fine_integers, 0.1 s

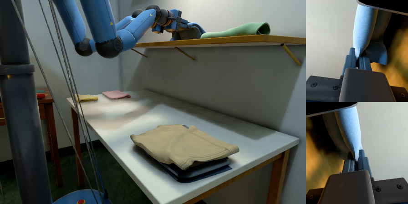R 664 -67 482, 98 0 -18, 18 0 98, 11. L 664 65 482, 98 0 -18, -18 0 -98, 10. Base. Camera -88 -903 350, 52 82 -25, 84 -54 0
66446,-6682,48154,13430,13420,11149,1053,66371,6544,48176,-13430,13446,-11155,1026,0,0,0

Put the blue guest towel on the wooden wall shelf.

65377,-6925,47670,13721,13747,10885,584,65355,6384,47788,-13681,13743,-10911,570,-9,6,1
